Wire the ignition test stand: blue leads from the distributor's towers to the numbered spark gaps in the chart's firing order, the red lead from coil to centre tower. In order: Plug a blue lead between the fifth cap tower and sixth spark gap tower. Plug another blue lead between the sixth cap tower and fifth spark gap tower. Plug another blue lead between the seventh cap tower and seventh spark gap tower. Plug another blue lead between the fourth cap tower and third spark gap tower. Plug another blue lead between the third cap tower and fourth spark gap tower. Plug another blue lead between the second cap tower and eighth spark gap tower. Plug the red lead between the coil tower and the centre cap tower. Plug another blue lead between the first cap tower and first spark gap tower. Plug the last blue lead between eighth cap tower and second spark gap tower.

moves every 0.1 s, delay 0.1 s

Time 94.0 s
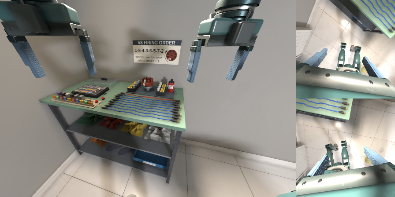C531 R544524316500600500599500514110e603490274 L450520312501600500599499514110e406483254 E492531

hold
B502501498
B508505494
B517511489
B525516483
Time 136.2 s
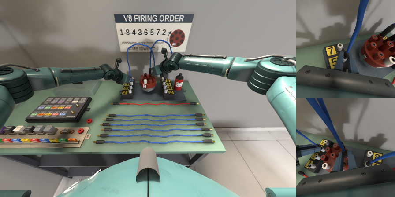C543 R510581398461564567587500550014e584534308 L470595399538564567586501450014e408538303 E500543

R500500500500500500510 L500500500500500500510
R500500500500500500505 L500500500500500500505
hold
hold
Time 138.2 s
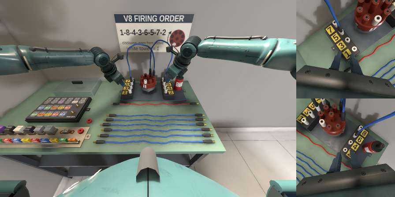C543 R532578372483590539565480573027e597521300 L461588374517590539565520427027e402523298 E500543

R520508480492492486500 L495503479492507514500
R521509480492492486500 L495504479492508514500
R521509481492492485500e498493499 L495504479492508514500
R521509482492491485500e498493499 L494504479492508515500
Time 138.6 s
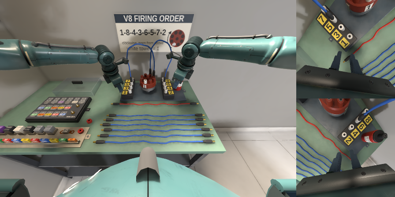C543 R541581363499596527550477583027e598520299 L458589365501596527551523417027e405519299 E500543

R520510482492491486500e498496500 L495504479492508515500
R521511481492492486500e499498500 L495505480492507514500
R521511482492492486500e498497500 L495506480492507514500
R521511483492492486500 L494507480492508514500
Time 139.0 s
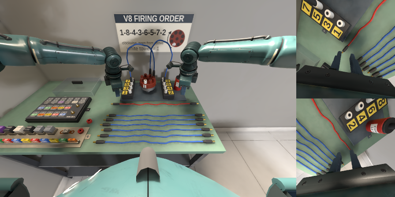C543 R550586355517597517534478591027e597518298 L456591356482597516536522409027e410516301 E500543

R521512483492492485500 L494507480492508514500e515495505
R521512483492492485500 L495507480492508514500e516495505
R521513483492492486500 L495508480492507514500
R520514484492492486500 L494509481492507514500
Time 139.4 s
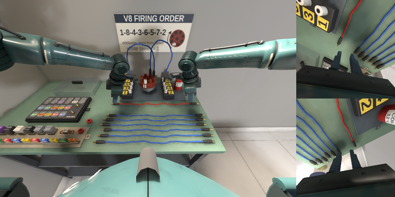C543 R559591347536593509518484597027e596517299 L454594347464593508521516404027e416514303 E500543

R520515485492492486500 L494511482492508514500
R520515485492492486500 L493512483492508514500
R519515487493492487500 L493512485492507513500
R516514490494493488500 L494511488493506511500
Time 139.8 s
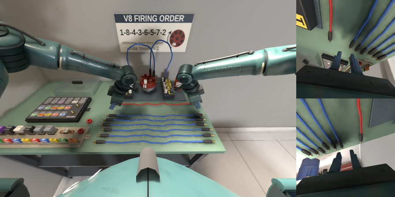C543 R567597342552585504505492600027e595519300 L452598340448585503508509401027e423515305 E500543

R513512493495495491500 L495510492495505509500
R509510495497496494500 L495509495497503507500
R506509497498498496500 L496508497498502504500
R504507499 L497506498
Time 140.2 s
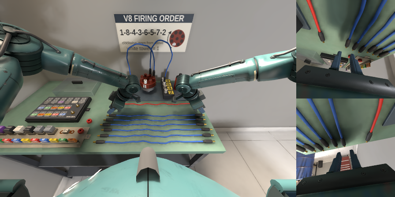C543 R573602338564577503495499600027e593521302 L449603336436577501500501400027e428518308 E500543

R503504500500500500500 L498505499
hold
hold
hold
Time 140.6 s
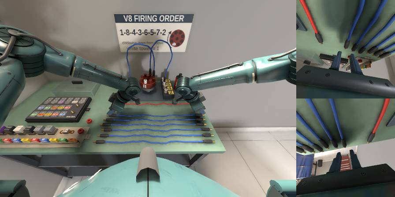C543 R574604338564576503495500600027e593522302 L448604335435576501499500400027e428520308 E500543

hold
R499507502500502500500 L501506503500499499500
R499513504500504500500 L501512506e499517504
R499517503 L501516505
R499516501e500515503 L500516501
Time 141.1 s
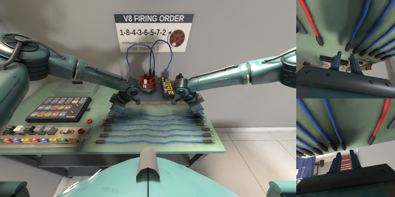C543 R574608339564577501499500600027e592524303 L448608337436577500500500400027e428523309 E500543

R500514500e502516502 L501513500500500500500
R500511500 L501510500
R500507500 L500507500
R500503500
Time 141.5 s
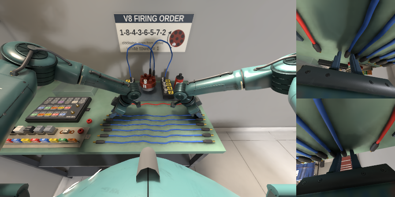C543 R574613339564576501499500600027e592530304 L449613337436577500500500400027e429527310 E500543

R500501500 L500501500
hold
R500500500500500500473 L500500500500500500473
hold
hold
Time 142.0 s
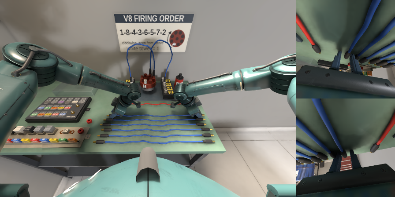C543 R574614339565576501499500600027e592531305 L449613337436577500500500400027e429528310 E500543

hold
hold
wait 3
R499494502500501502500 L499494502500499498500
R498488503501503503500 L499488503501498497500
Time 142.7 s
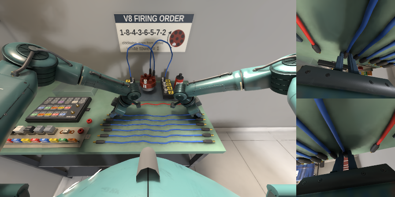C543 R574614339564576501499500600014e592531305 L449613337436577500500500400014e429528310 E500543

R497485504503506506500 L499485504502496493500
R497486505504508509500 L498485505503494490500
R496485507505509512500 L498485507503492487500
R495483508506511514500 L498483508504491486500
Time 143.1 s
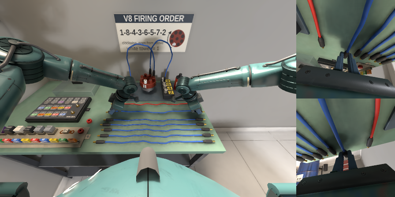C543 R573609340559581499505497600014e595528302 L448608339442582499505502400014e423524308 E500543

R494483509507512514500 L499483509504491485500
R493483510507512514500 L499483510504491484500
R492484510507511514500 L498484510504491484500
R491485511506511514500 L498484511504491485500
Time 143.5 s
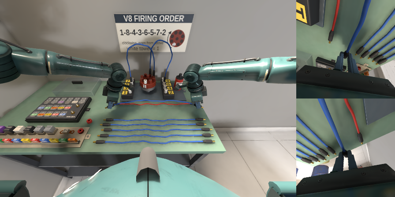C543 R570601345539592499525490596014e602526298 L447600343464593497521505402014e411521303 E500543

R490486512506511514500e509496492 L499485512504491485500e481497488
R490486512507512514500 L500486513504490485500
R489486513507512514500 L500486513504490485500
R489486513506511515500 L500486513504491484500
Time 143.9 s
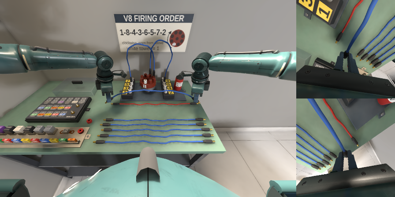C543 R566594349519598504543488589014e607524294 L447594348486599500536505407014e402520297 E500543

R488487513506511515500 L500487514504491484500
R487488513507512514500 L500488514504491485500
R487489513507512514500 L501488513504491485500
R486488512506511514500 L501488511504491485500
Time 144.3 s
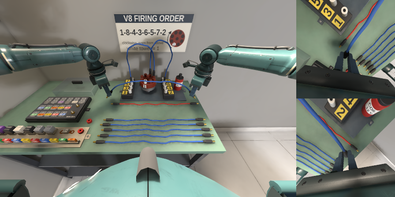C543 R561588355499599512561491579014e610525291 L447588354509599506549500413014e395523293 E500543

R486488509506511514500 L501488509505491484500
R485489506507512514500 L501489506505490484500e484505486
R484490502507512514500 L502490503504490485500e484504484
R483490500507511514500e510501489 L503490503504491485500e486507487
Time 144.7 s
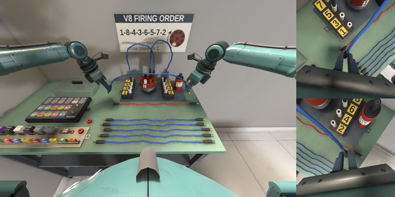C543 R555583359481595523575498567014e613527289 L447583358530594515560493420014e389526287 E500543

R481489499507511515500e509500490 L505493507504491484500e488509488
R477487499506511514500 L508495512504491484500
R472484500505510512500 L511497522503492487500
R467481503504508510500 L513499532503494490500
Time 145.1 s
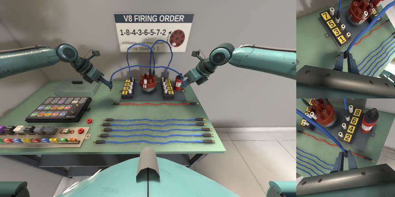C543 R546578359467587537584509553014e617527285 L450580361548584526568483429014e384529283 E500543

R464481510503505506500 L515501542502496494500
R463482518 L515500549
R463484527504500501500e468489526 L515500553504500499500e540505534
R465488534508500500500 L516500555509500500500
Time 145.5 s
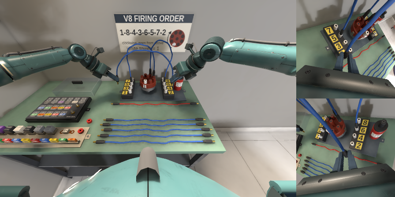C543 R533571362462582543587515547014e610525292 L455580375554578531571478433014e393533293 E500543

R467492541513500500500 L518501554513500500500
R470498544515500500500 L522504550515500500500
R476506538516500500500 L522509540516499500500
R483512529515500500500e482508511 L520512527515499501500
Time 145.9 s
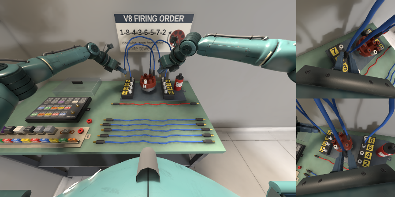C543 R516567380462574556587508549014e595524301 L463581401555571543570489429014e411538305 E500543

R490515519510500500500 L514513516510500501500
R495515512505500500500 L509513509505500500500
R498512506 L506511505502500500500
R498508503 L503508502
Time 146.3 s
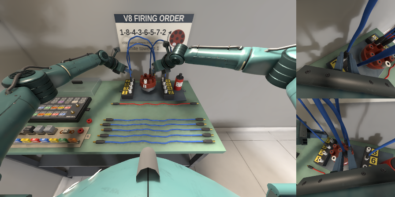C543 R511572389462565566587500550014e589527305 L469586409554565554571499429014e419544308 E500543

R499505501 L501505501
R500504500 L500504501
hold
R501502500 L500501499
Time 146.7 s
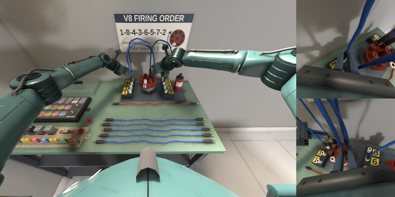C543 R510575390462564566587500550014e589529306 L470589410554564554570500429014e420546309 E500543

R500501500 L500501499
hold
hold
hold
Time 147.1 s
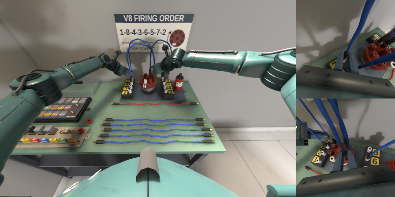C543 R510575390462564566587500550014e589529306 L470589410554564554571500429014e420546308 E500543

R500502499500500501500 L499503500
R499504499501500501500 L499505499501500500500e497500499
R500504499 L499505499e497501499
R500504499 L499503500e500501500
R500505500 L500505500e502502501
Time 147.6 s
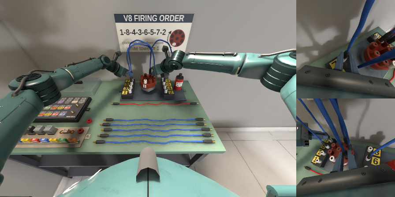C543 R510577390462564567587500550014e589530306 L470591410554564555570501429014e419546308 E500543

R500507500 L501507500e502503501
R500510500499500500500 L500511500
R500514500 L499514500499500501500
R500519499496500499500 L499519500497500502500
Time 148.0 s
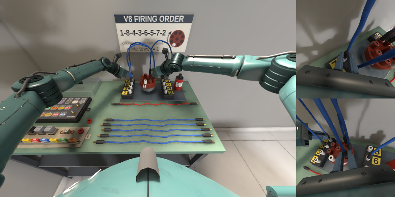C543 R510579390461563567587500549014e589531306 L470593410555563555571501429014e420548309 E500543

R501522498495500497500 L498522499496500504500
R501526497493500496500 L497526498494500505500
R502527496491500495500 L496526497493500506500
R503524495490500496500 L495525497493501507500
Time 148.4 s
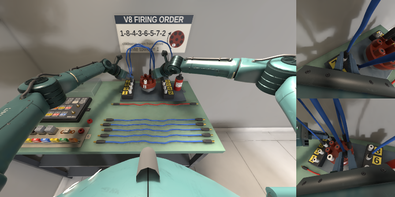C543 R510582391462564567587500550014e588533308 L470596411554565554571501429014e422550310 E500543

R503524495491500496500 L495525496
R503524495495500497500 L495525496496500503500
R503523496498500499500e503505499 L496524497498500500500
R502516497498500500500e502500499 L497517498498501500500
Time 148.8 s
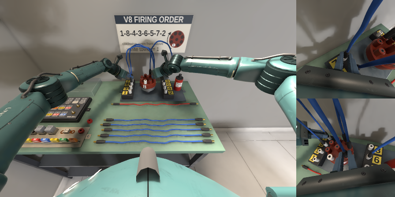C543 R510582391462565566587500550014e588533308 L470596411553565554571501429014e422549310 E500543

R501509499498500499500 L498509499498501501500
R500504500498500499500 L499504500498500501500
R499500501499500500500 L499500500499500500500
R499499501 L500499500
